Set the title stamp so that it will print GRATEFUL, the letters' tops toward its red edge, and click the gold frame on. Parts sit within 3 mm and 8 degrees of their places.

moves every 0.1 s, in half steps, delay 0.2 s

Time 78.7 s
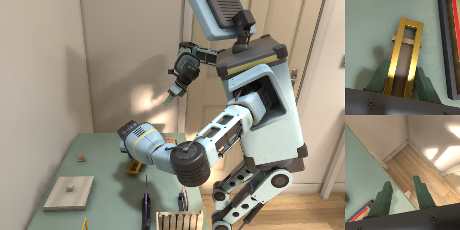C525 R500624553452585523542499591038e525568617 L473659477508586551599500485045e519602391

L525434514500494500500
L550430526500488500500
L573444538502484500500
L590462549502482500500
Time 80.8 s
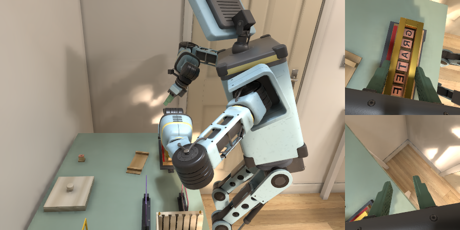C525 R500624553452585523542499591038e525568617 L505650494496586550600500508045e520603390

L500510500
hold
hold
L500508500
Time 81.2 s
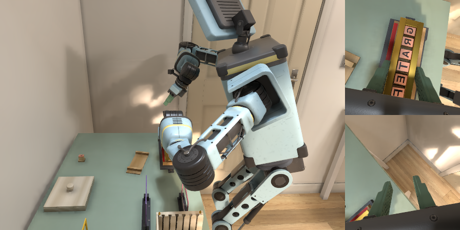C525 R500624553452585523542499591038e525568617 L505653494496586550600500508045e521604390

L500514500
L500510500
L500504500500500500510
L500502500500500500509
hold
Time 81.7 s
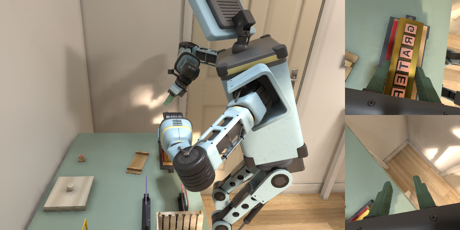C525 R500624553452585523542499591038e525568617 L505655494496586550600500508046e521605390

hold
L500500500
L500490500
L500482502
L500484502
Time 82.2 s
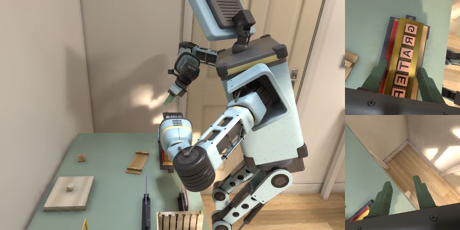C525 R500624553452585523542499591038e525568617 L505654494496586550600500508054e521605390

L500492502
hold
hold
L500500500500500500472
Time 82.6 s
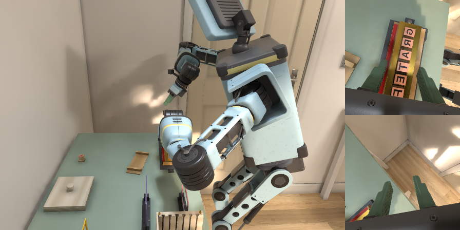C525 R500624553452585523542499591038e525568617 L505652494496586550600500508054e521604390

hold
hold
hold
hold
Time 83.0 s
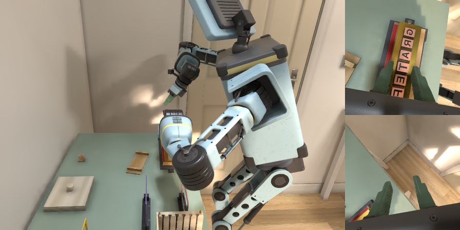C525 R500624553452585523542499591038e525568617 L505652494496586550600500508026e520604390

L500504500
L500510500
L500514498
L500518496
L499526494
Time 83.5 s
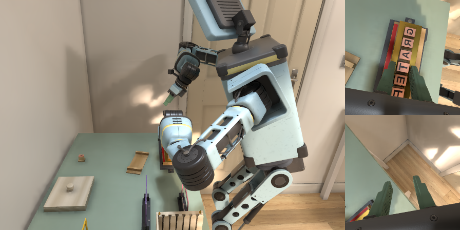C525 R500624553452585523542499591038e525568617 L505653494496586550600500508026e521604390

L499532494
L499536492
L499540492
hold
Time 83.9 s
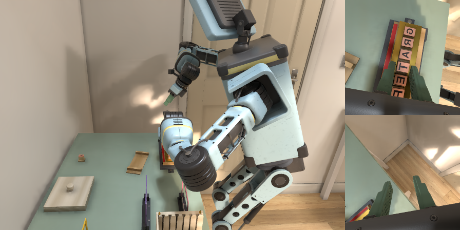C525 R500624553452584523542499591038e525568617 L505653494496585552600501508026e522604389

hold
L500522496
L500504500
L500498500
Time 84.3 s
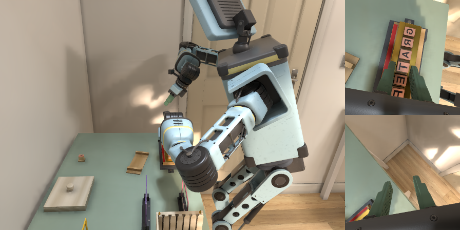C525 R500624553452585523542499591038e525568617 L505653494496585553600500508026e522605389

L500496500498500500529
L500496500
hold
hold
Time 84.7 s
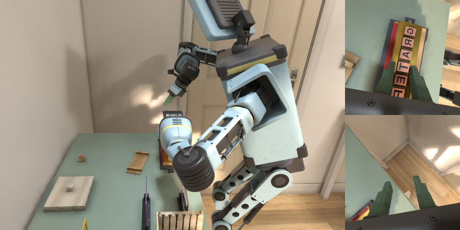C525 R500624552452585523542499591038e525568617 L505652494496586551600500508040e521605390

hold
L500506500
L500512500
L500512500
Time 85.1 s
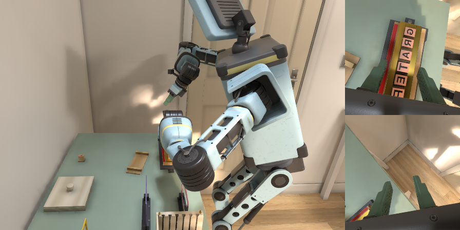C525 R500624553452585523542499591038e525568617 L505653494496586550600500508055e521605390

hold
L500502500
L500502500498500500480
hold
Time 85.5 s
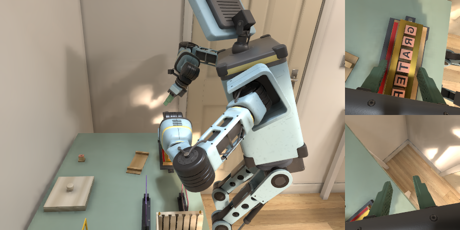C525 R500624553452585523542499591038e525568617 L505654494496586551600500508055e521605391

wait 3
L500498500
L500496500
hold
L500496500
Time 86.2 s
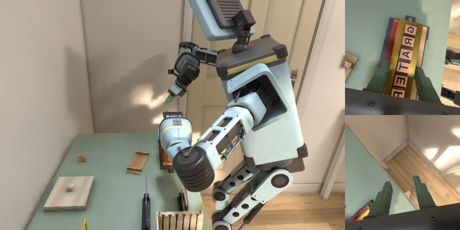C525 R500624553452585523542499591038e525568617 L505654494496587550600500508045e521606391

hold
hold
L500500500
L500502500502500500517
hold
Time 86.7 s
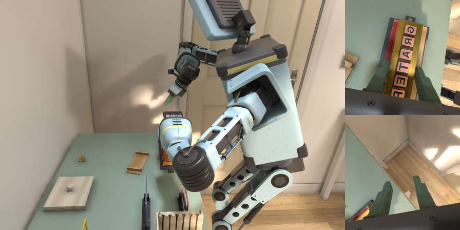C525 R500624553452585523542499591038e525568617 L505654494496587550600500508045e521605391

hold
hold
L500498500498500500512
L500478500
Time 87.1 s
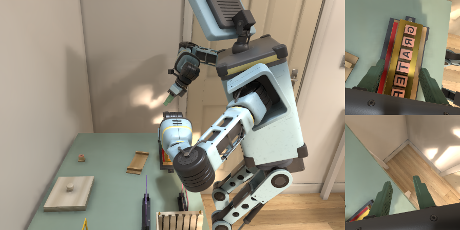C525 R500624553452585523542499591038e525568617 L505654494496586551600500508062e521605391

L498450498e490472497
L485424489e489456489
L472406482e491450487
L474402474e498450480
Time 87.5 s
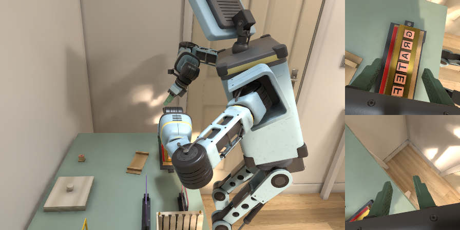C525 R500624553452584523542499591038e526567617 L504644493496587550600500508074e519600390

L479406470502500500500e506450479
L488426475
L493448483
L495474492
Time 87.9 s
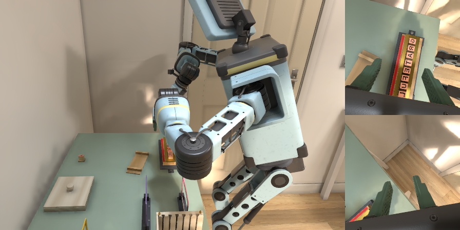C525 R500624552452585523542499591038e525568617 L499625488496586550600500508074e520590386

hold
hold
hold
hold
